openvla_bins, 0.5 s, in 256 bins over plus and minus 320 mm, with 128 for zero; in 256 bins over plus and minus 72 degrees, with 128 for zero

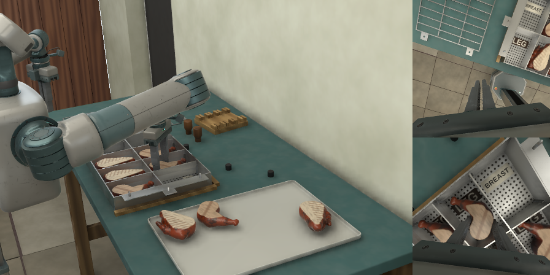R -159 109 2007, 5 91 40, -36 39 -85, 59. L -593 -110 2134, 5 91 40, 78 22 -59, 7. Base. Camera 929, -5 -91 -40

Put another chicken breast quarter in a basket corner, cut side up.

128 126 127 128 128 128 141 128 128 128 128 128 128 17 128 128 128
